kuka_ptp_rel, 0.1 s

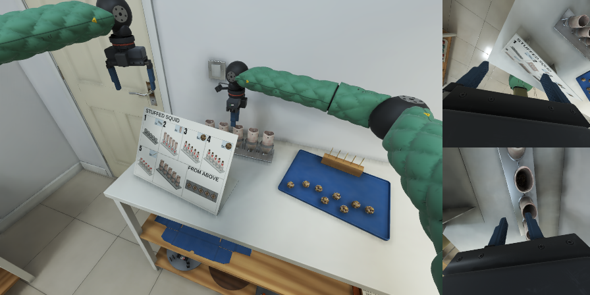R joints 86 27 -86 83 -95 92 -14, 894 -58 180, 0 -1 -100, 94 -34 0, 38. L joints 105 50 -92 97 -80 98 -132, 805 299 375, 0 0 -100, 0 -100 0, 110. Torso joints 727. Base. Camera 153 3 637, 77 0 -63, 0 -100 0

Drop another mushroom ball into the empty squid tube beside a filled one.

R: PTP_REL {A1 -0.26, A2 2.38, A3 0.06, A4 3.35, A5 -0.01, A6 0.03, A7 0.95}
R: GRIP(38.8)
L: PTP_REL {A1 -0.03, A2 0.04, A3 0.00, A4 -0.04, A5 0.00, A6 -0.03, A7 -0.09}
